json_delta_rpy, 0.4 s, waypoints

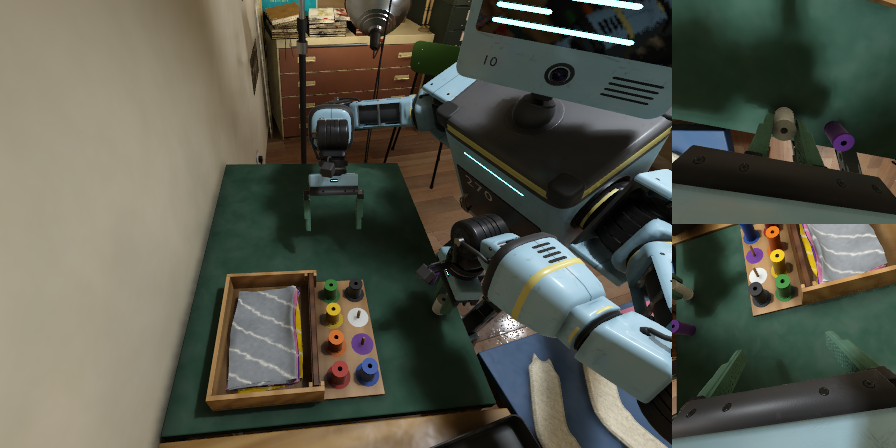R 491 -128 100, 20 53 -83, 93 -36 -1, 110. L 351 133 47, 0 0 -100, -37 -93 0, 29. Base. Camera 760 344 643, -36 -61 -70, -89 45 6

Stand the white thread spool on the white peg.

{"right": {"position": {"x": 0.1, "y": 0.1, "z": 1.4}, "rotation": {"roll": 0.0, "pitch": -0.1, "yaw": 0.0}}, "left": {"position": {"x": 19.9, "y": -7.0, "z": 43.8}, "rotation": {"roll": 0.0, "pitch": 0.0, "yaw": -0.1}, "grip": 0.00}, "base": {"forward": 0.1, "left": -0.2, "turn_left": 0.0}}
